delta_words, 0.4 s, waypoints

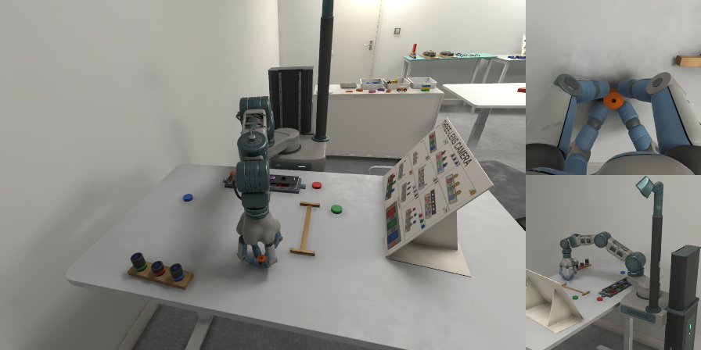R -40 550 476, 0 100 0, 53 0 -85, 22, tips 0 -20 158, 21 0 157, 0 21 158, -21 0 158. Base. Camera 568, -3 52 86, 100 7 0

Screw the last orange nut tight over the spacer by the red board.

R up 5 tipaway 0 close 18t500515492i480500489m500478487r521500488
